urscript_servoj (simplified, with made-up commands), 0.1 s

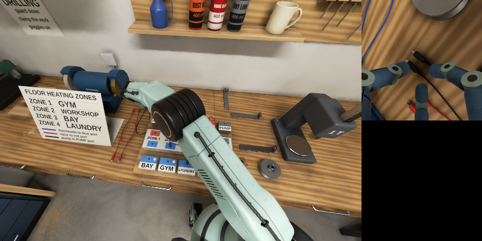R joints -48 58 59 -39 43 -111, 569 494 74, 52 2 -85, -85 -4 -52, 28, tips 0 -27 147, 17 10 146, -17 10 147. Torso joints 313. Base. Camera 41 219 675, 57 7 -82, 13 -99 0
servoj([-0.8316, 1.0095, 1.0297, -0.6752, 0.7511, -1.9319])
rq_move(204)
set_thumb([0.000, -0.027, 0.147])
set_index([0.017, 0.010, 0.146])
set_middle([-0.017, 0.010, 0.147])
set_torso([0.313])
set_base([0.000, 0.000, 0.0000])

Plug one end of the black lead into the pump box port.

servoj([-0.8258, 1.0257, 1.0114, -0.6694, 0.7454, -1.9493])
set_index([0.018, 0.010, 0.146])
